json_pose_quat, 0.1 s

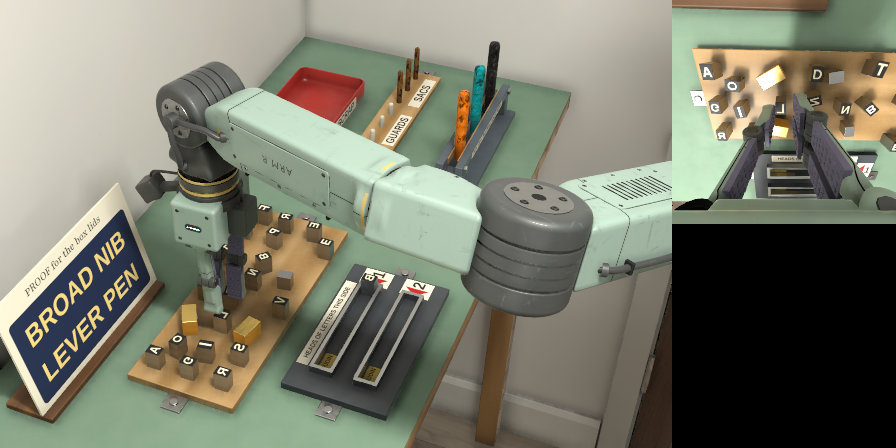R 782 -55 866, -1 0 -100, -46 -89 1, 19. Base. Camera 753 870 1685, -9 -78 -62, -99 10 1
{"arm": {"position": [0.782, -0.055, 0.866], "rotation": [0.002, 0.971, -0.238, -0.005], "gripper": 0.019}, "base": [0.000, 0.000, 0.000]}

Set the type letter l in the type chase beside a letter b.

{"arm": {"position": [0.787, -0.054, 0.865], "rotation": [-0.002, 0.972, -0.236, -0.001]}}
